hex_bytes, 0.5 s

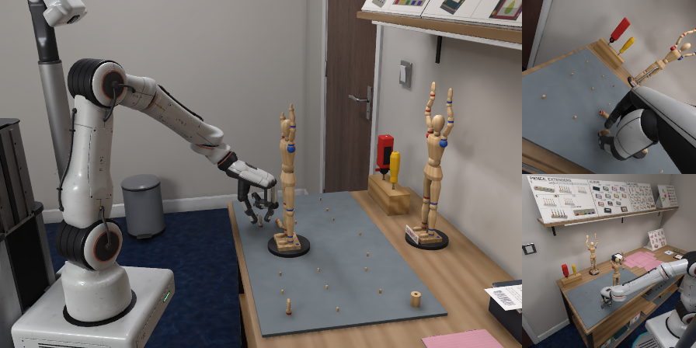R -19 654 1362, 7 99 -14, 100 -6 8, 7, tips 21 46 176, 22 86 178, 9 62 106, -14 57 94, -30 55 84. Camera 697, -1 35 94, 100 3 0

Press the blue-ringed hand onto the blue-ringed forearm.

80A7FE854800800800F6880081D7FF8037EC7FF800800800800800800800800800
